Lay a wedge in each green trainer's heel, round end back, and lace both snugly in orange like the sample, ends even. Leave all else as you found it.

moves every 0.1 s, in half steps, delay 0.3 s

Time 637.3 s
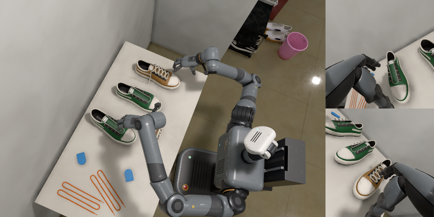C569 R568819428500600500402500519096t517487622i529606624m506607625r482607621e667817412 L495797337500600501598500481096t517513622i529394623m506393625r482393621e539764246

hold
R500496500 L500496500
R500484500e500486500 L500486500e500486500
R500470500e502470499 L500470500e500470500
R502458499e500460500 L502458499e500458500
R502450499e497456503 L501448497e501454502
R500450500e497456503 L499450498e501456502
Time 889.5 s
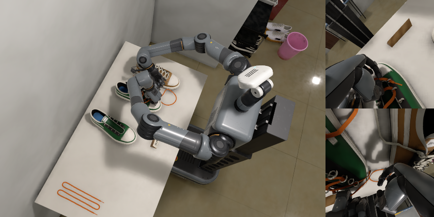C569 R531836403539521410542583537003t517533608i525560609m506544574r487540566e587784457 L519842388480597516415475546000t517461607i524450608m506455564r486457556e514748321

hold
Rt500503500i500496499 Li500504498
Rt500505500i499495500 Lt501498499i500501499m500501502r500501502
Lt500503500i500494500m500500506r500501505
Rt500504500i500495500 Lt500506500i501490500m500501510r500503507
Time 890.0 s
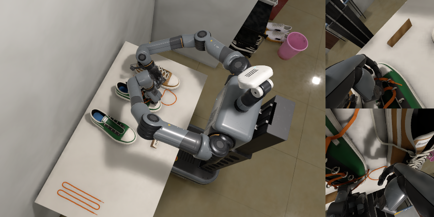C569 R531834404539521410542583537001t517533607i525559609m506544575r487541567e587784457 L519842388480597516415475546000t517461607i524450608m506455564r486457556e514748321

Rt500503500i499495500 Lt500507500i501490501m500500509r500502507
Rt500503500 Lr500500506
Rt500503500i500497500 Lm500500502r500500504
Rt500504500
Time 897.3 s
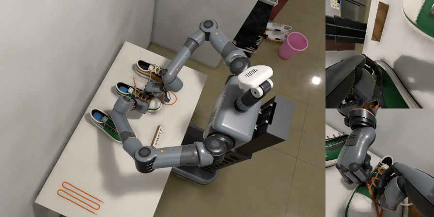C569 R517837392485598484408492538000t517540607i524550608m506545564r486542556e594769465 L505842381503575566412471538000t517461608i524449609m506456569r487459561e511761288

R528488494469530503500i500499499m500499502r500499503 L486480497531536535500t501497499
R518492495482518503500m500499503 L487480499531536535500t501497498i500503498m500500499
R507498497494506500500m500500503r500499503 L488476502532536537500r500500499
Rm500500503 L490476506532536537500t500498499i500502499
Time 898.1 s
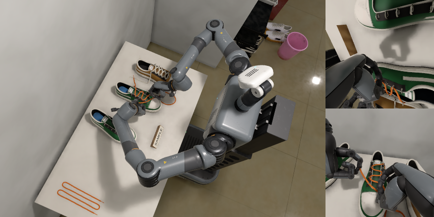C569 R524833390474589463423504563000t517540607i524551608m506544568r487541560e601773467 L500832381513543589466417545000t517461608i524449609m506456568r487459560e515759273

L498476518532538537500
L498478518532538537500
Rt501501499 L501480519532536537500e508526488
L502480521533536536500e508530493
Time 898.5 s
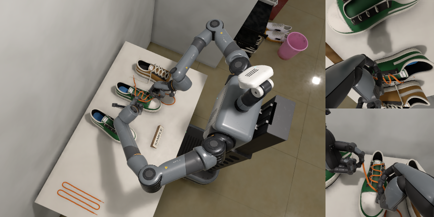C569 R524833390474589463423504563000t516539607i524550608m506544568r487541561e601773467 L500825385531526591506403525000t517461608i524449609m506456569r487459561e517763269

L502480523533536536500
L502480523532536537500
R500500500i500499500 L502482523530534533500
L501490514519520521500
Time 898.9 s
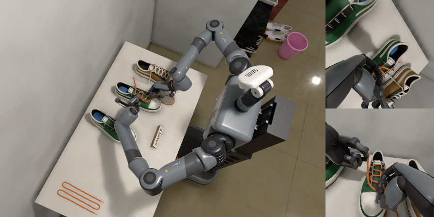C569 R524833390474589463423504563000t517539607i524550608m506544568r487541561e601773467 L501821388548517586533406500000t517461608i524449609m506456569r487459561e519769267

L501498504507506508500
hold
hold
R494496502484516502500
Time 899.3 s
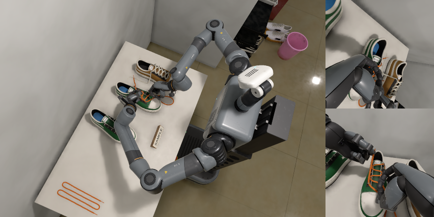C569 R524833390474589463423504563000t517539607i524551609m506544568r487541561e601773467 L502818392561514578549416477000t517461608i524449609m506456569r487459561e520775268

R490492506465532505500t500499500i500501500m500500502r500499501 L500500500
R488492509460538507500t500495500i500507500m500499505r500499504
R488492507460540507500t500493501i501510501m500500506r500499505
R487492505461540504500
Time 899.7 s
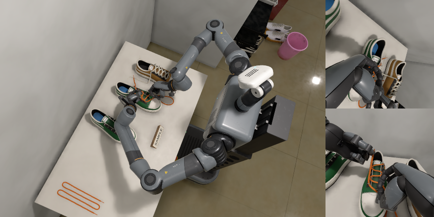C569 R523832390470585458428509569000t517539607i524551609m506544568r487541561e604774468 L502818391561514578549416477000t517461608i524449609m506456569r487459561e520776268

R487492505461538504500i500504500
R489492504462538506500m500500501r500500501
R489492504462540506500
R488492502460540507500
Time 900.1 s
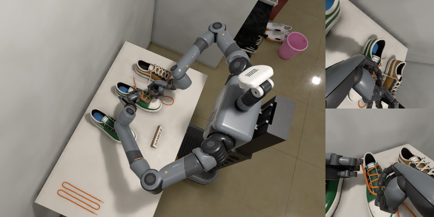C569 R519829391450567445452532582003t517533608i525560609m506544574r487540566e608780467 L502818392561514578549416477000t517461608i524449609m506456569r487459561e520776268

R488494502460538507500t501500500
R488492502462538506500
R488492502461538504500
R486492501459538505500
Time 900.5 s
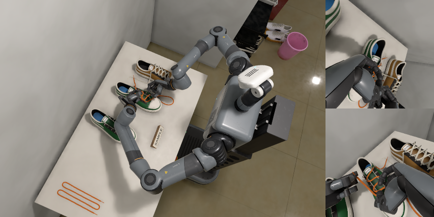C569 R516827392433549445472552581004t517532608i525560609m506544575r487540567e611787465 L502818392561514578549416477000t517461608i524449609m506456569r487459561e520776268

R487492501464536506500
R494494500478524504500
R498498501
hold
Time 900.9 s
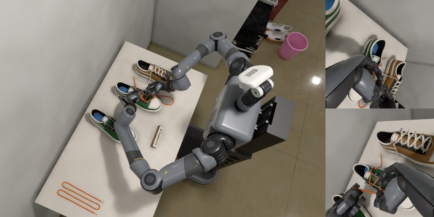C569 R513825393416531455491574567004t518532608i525560609m506544575r487540567e613796461 L502818392561514578549416477000t517461608i524449609m506456569r487459561e520776268

hold
R486504492
R473508487
R471510486
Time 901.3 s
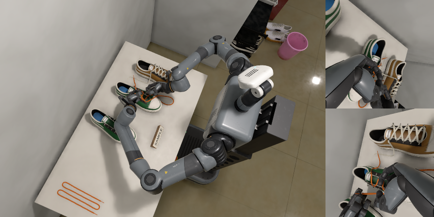C569 R512825393413527459494578563004t518532608i525560609m506544575r487540567e613797461 L502818392561514578549416477000t517461608i524449609m506456569r487459561e520776268

R473508487
R476506488
R481506490
R489504494
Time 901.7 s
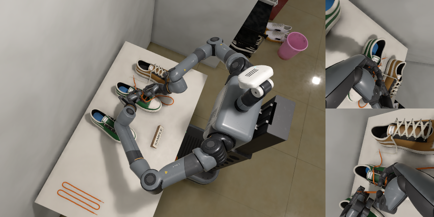C569 R507826391413527459494577563004t518532608i525560609m506544575r487540567e608800457 L502818392561514578549416477000t517461608i524449609m506456569r487459561e520776268

hold
hold
hold
Rt500505500i500495500
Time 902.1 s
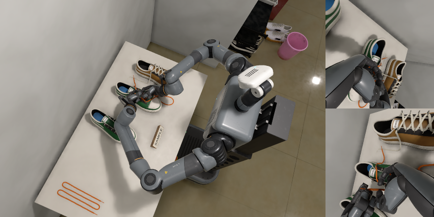C569 R503827389413527459494577563004t518532608i525560609m506544575r487540567e605801456 L502818392561514578549416477000t517461608i524449609m506456569r487459561e520776268

hold
Rt500505500
Rt500504500i500495500
Ri500495500
Rt500503500i500495500
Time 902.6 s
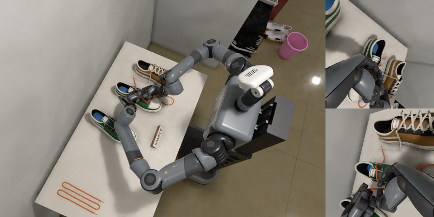C569 R503827389413527459494577563000t518536608i525556609m506544575r487540567e605801456 L502818392561514578549416477000t517461608i524449609m506456569r487459561e520776268

Rt500504499i500495499
R501502497t500505499i500495498
Rt500501499i500499499
Rt500504498i500496498m500500499r500500499
Rt501506496i500494496m500500497r500500497
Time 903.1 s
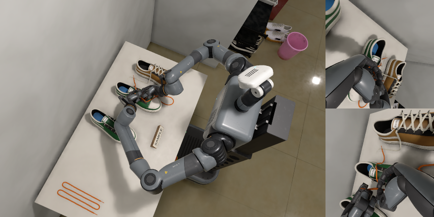C569 R504827389413527459494577563000t517538609i524552610m506544575r487540567e605801456 L502818392561514578549416477000t517461608i524449609m506456569r487459561e520776268

hold
Rm500500497r500500497
Rm500500497r500500497 Lt501499499i500501499
Rm500500497r500500497 Lt500502500i500497500m500500503r500501502
Rm500500497r500500497 Lt501506500i501492500m500500505r500501505
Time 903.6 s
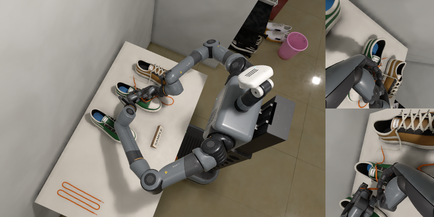C569 R504828389413527459494577563000t517538608i524551609m506544572r487540563e605801456 L502818392561514578549416477000t517461607i524449609m506456569r487459561e520776268

Rm500500497r500500497 Lt500507501i501491500m500500506r500501505
Rm500500497 Lt500505500
R500500500m500500497r500501498
Rm500500497r500501498
hold
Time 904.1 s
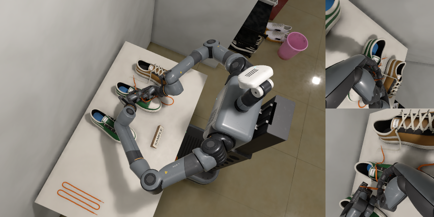C569 R504828389413527459494577563000t517538608i524551609m506544568r487540559e605801456 L502818392561514578549416477001t517466608i525442609m506456574r487460566e520776268

Rm500501498r500501499 L496500491497502499500
L488498475495502498500
R506500500501508491500r500501499 L489504459484500493500
R518502495501524474500r500501499 L501514448471502486500
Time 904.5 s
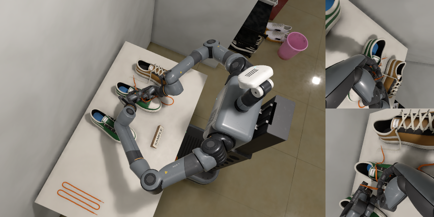C569 R504828389413527459494577563000t517538608i524551609m506544564r487541557e605801456 L501818391561514578548415477003t517467607i525440609m506456575r487460566e520775268

R524504491500536461500e434502468 L514522441460504481500
R528504489499540458500e416478470 L520528436453504478500
R527504492500540457500e411458475 L527532442447504473500
R526504494502540456500e414448471 L531536454445504474500
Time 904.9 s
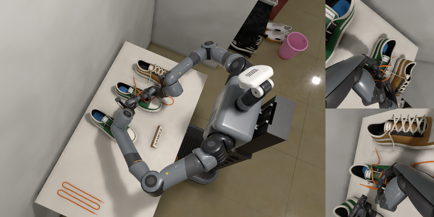C569 R508829388414544475522576561000t517538608i524551609m506545563r486543556e598802452 L502822378564525572538408498003t517467607i525440609m506456575r487460566e520769265

R524506495502540456500e423448468 L535542469445506474500
R522510496500540457500e434452468 L538546483445506474500
R522514496500540457500e442454467 L542548492445504474500
R522516496500540457500e449456468 L543548494445504474500
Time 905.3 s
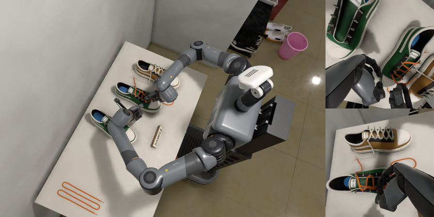C569 R513831387426567496556565551000t517538608i524551609m506545563r486543556e580792446 L508829369571536560522407530003t517467607i525440609m506456575r487460566e517763270

R522518496500540457500e457462467 L533536496456504481500
R520520497500540457500e464468469 L516518498479504491500
R514514499500532468500e474476476 L504504499495502498500
R508506499501516485500e490490491
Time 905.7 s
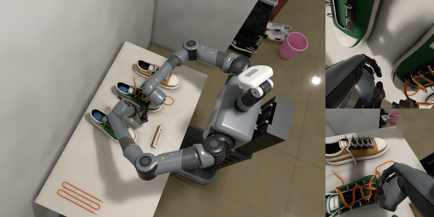C569 R520836387456588516588539526000t517538608i524551609m506545563r486543556e569783439 L517839367580542542507423564003t517467607i525440609m506456575r487460566e512766286

R504500499499504496500e499500498
hold
hold
hold
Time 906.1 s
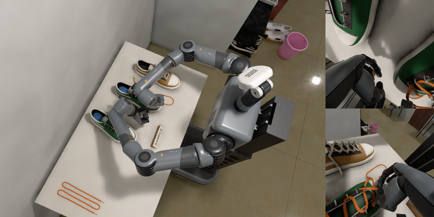C569 R522837386468593520594529516000t517538608i524551609m506545563r486543556e566780436 L517839367581542542507423564003t517467607i525440609m506456575r487460566e512766287

R501502504491486493500e500482511 L500500500
R504504509482474486500e499464520
R507504512478470483500e500458522
R506504510480472482500e500464517
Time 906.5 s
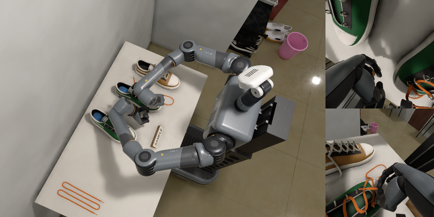C569 R522837386469594516594527519000t517538608i524551609m506545563r486543556e566779437 L517839367581542542507423564003t517467607i525440609m506456575r487460566e512766287

R502502506487484490500e499478509
R501500502
hold
R502500499499500498500
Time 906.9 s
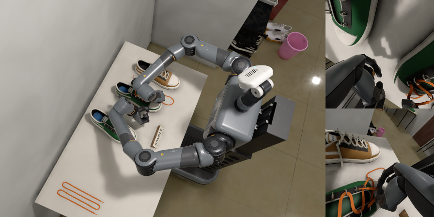C569 R523838388478598499592521533000t517538608i524551609m506545563r486543556e566771440 L517840367581542541507424564003t517467607i525440609m506456575r487460566e512767287

hold
R500500500
hold
hold
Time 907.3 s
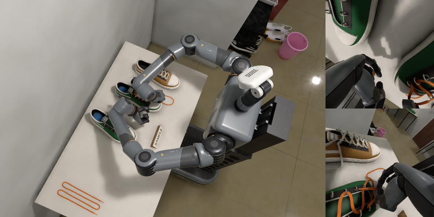C569 R523838388479598498592520533000t517538608i524551609m506545563r486543556e566771440 L517839367581542542507423564003t517467607i525440609m506456575r487460566e512766287

R497500503
R494502507e498488501
R493502509e496482500
R492502507e499482503
R491504505498508501500
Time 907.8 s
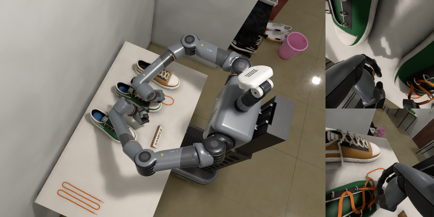C569 R523839388479598498592520533000t517538608i524551609m506545563r486543556e566770440 L517839367580542542507423564003t517467607i525440609m506456575r487460566e512766287

R488506502496518501500
R489508500493526503500
R490510497491532504500
R489510498491536504500
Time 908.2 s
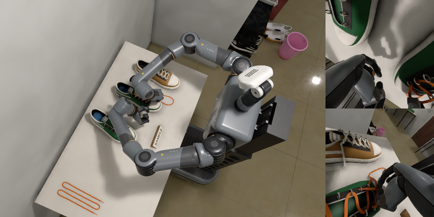C569 R520840390478598498595522524000t517538608i524551609m506545563r486543556e565769440 L517839367580542542507423564003t517467607i525440609m506456575r487460566e512766287

R489508498491536504500
R489506500493536503500
R488500502496536501500
R487496505499536498500
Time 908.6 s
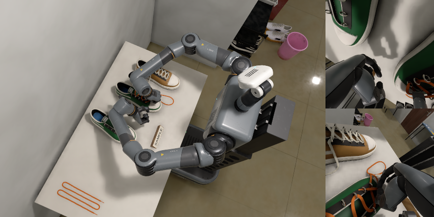C569 R518842389475597498597525501000t517538608i524551609m506545563r486543556e568773442 L517839367581542542507423564003t517467607i525440609m506456575r487460566e512766287

R486494508500534496500
R487492511501528487500
R490492513504522481500
R492494507503514486500
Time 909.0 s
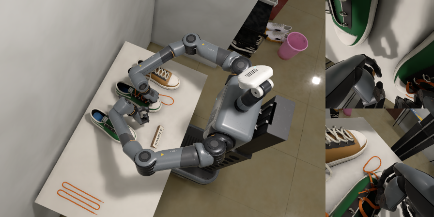C569 R515841391478597503593522472000t517538608i524551609m506545563r486543556e569774443 L517839367580542542507423564003t517467607i525440609m506456575r487460566e512766287

R498498501502504495500
hold
hold
hold
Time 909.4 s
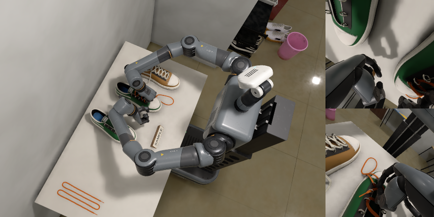C569 R514840392487599506592515464000t517538608i524551609m506545563r486543556e566775440 L517840367581542542507423564003t517467607i525440609m506456575r487460566e512766287

Lt500496500i500503500
Rt500503498i500498498m500499502r500499502 Lt500494500i499505500
Rt500498499i500504499m500498507r500499505
Rt500494499i501509499m500500508r500498509 Lt500496500i499505500
Ri501509500m500501507r500498508 Lt500497500i499505500
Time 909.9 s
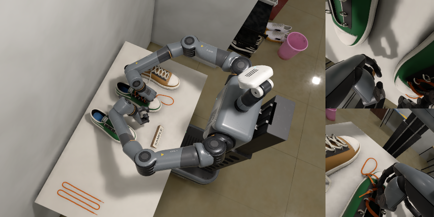C569 R514840392486599507592515465000t517538608i524551609m506545564r486543556e566774440 L517839367581542542507423564000t517465607i525442609m506456575r487460566e512766287

Rm500500506r500499505 Lt500497500
Rr500500503 Lt500497500i500503500
Lt501498499i500503499m500500499
R500496500r500500501 Li500503498m500500497r500500498
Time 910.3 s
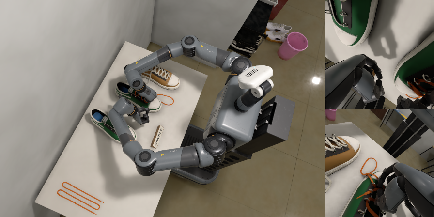C569 R514840392486599507592515465003t517533607i525560609m506544573r487540565e566774440 L517839367581542542507423564000t517460608i524448609m506456575r487460566e512766287

R498480505498500501500i500499500 Lt501498498i500503498r500500497
R495462510491500504500 L501498502501502504500m500500497
R496464523476498511500 L497492514507520523500m500500497r500500497
R496476534463498521500 L493484526512538542500t500498499m500500497r500499498
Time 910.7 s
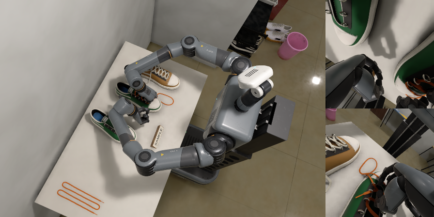C569 R514839392486599506592515465004t517532607i525561609m506543575r487540567e567774440 L517839367581542542507423564000t517460608i524449609m506456573r487460565e512766287

R495484543456498524500 L495480532516546552500r500499498
R493486543454498524500 L495480532517548554500
R492488540454498524500 L494480530517548554500m500500499e498448516
R492490535457496523500 L494480528517546554500
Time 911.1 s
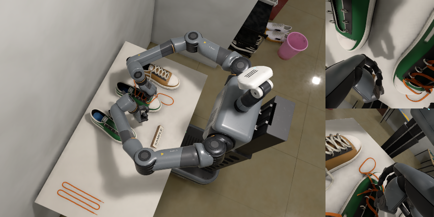C569 R512832397475596487591518462003t517532607i525560609m506543575r487540567e576774452 L516838370577557530535424555000t517460607i524449609m506456570r487459562e511760289

R494494524473498515500 L495482526517546554500
L496484527515546554500
L498490529515546554500
L499496530517548554500
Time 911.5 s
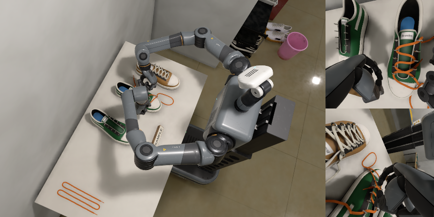C569 R510830405461581457588521458003t517532607i525560609m506543575r487540567e588779459 L514835376556582514578442525000t517460607i524449609m506456569r487459561e511750292

L502506533517548554500
L504514537517546554500i500502499
L504518539516546552500
L505522535514542548500
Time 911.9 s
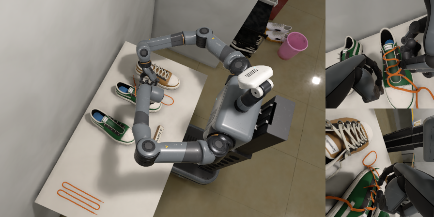C569 R510829405460580456588521457003t517532607i525560609m506543575r487540567e588780459 L513833383524597511597478488000t517460607i524449609m506456569r487459561e511744296

L502528523510526531500
L498534511504508511500
L489528504
L484514504i500503498
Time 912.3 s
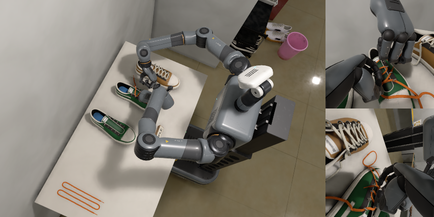C569 R510829405460580456588521457003t517532607i525560609m506543575r487540567e587780459 L513839391492598519588516456000t517460607i524449609m506456569r487459561e511746302

L481504505t501496498i500504497m500500498r500499498
L481498505i500505497m500500497r500500497
L486498503r500500497
Lt501496499i500503499m500500497r500499498
